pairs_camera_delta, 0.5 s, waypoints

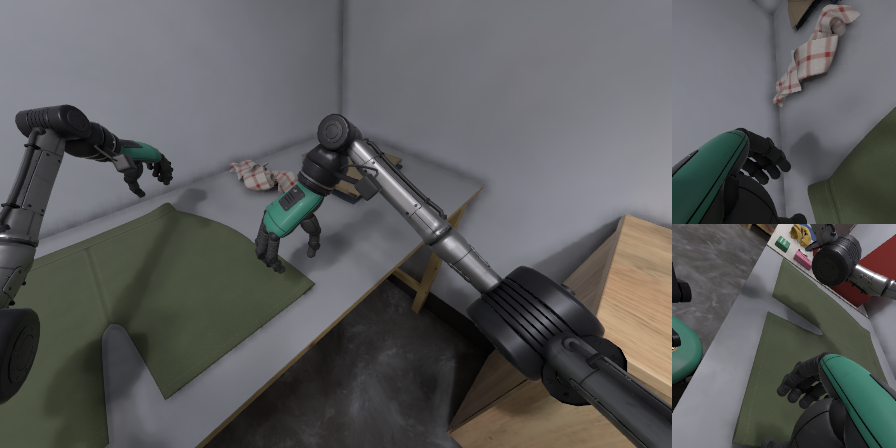R -73 61 452, 1 76 65, -87 33 -37, 46, tips 15 16 124, 21 77 126, 4 78 125, -12 78 122, -28 80 109. L -440 -92 603, -30 61 73, -41 61 -68, 46, tips 15 -16 124, 21 -77 126, 4 -77 125, -12 -78 122, -27 -80 109. Base. Head 0 27. Camera 432, 0 -75 -67

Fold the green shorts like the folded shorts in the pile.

R: position x=-1 y=+16 z=+13 rotation rx=+0.7 ry=+0.3 rz=+0.3 grip=+1 thumb thumb_x=+0 thumb_y=-1 thumb_z=+0 index index_x=+0 index_y=+0 index_z=+0 middle middle_x=+0 middle_y=+0 middle_z=+0 ring ring_x=+0 ring_y=+0 ring_z=+0 little little_x=+0 little_y=+0 little_z=+0 | L: position x=+1 y=+16 z=+13 rotation rx=+0.2 ry=-0.1 rz=-0.2 grip=+1 thumb thumb_x=+0 thumb_y=+1 thumb_z=+0 index index_x=+0 index_y=+0 index_z=+0 middle middle_x=+0 middle_y=-1 middle_z=+0 ring ring_x=+0 ring_y=+0 ring_z=+0 little little_x=+0 little_y=+0 little_z=+0 | base forward=+0 left=+0 turn_left=-0.1
